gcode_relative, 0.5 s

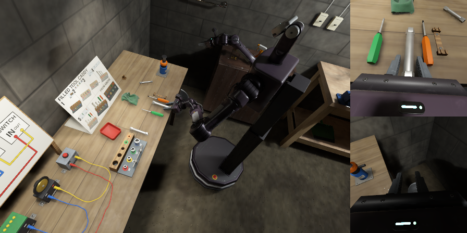R 643 -280 220, 83 3 -56, 3 -100 -1, 30. L 498 291 16, 77 30 -57, 36 -93 0, 38. Base. Camera -28 1031 1100, 31 -52 -79, -76 -64 13

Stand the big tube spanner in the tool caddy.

T2 G91 G1 X0.0 Y0.3 Z-0.9 A0.0 B0.0 C0.0 S0.0
